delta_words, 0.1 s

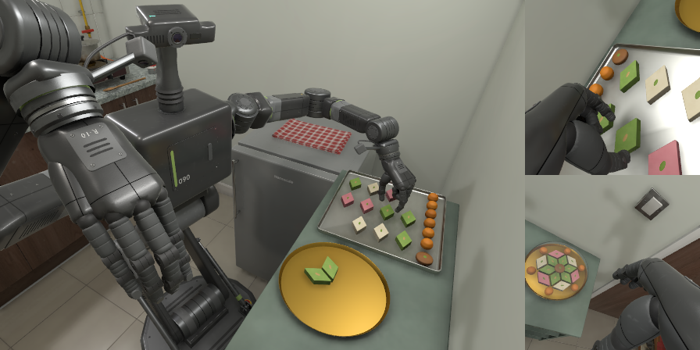R -120 256 236, 0 100 0, 75 0 -66, 96, tips 15 -12 123, 21 106 124, 4 106 125, -13 107 122, -28 104 102. L 397 605 735, 0 100 0, -51 0 86, 28, tips 15 -17 125, 15 -77 126, 6 -43 74, -10 -40 66, -21 -39 60. Base. Camera 655, 1 57 82, 100 -2 0

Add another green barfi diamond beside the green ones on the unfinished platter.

R right 0 tipaway 0 L down 21 away 1 tipaway 0 close 1t500498500i500503500m500500500r500500500l500500500 B500500500
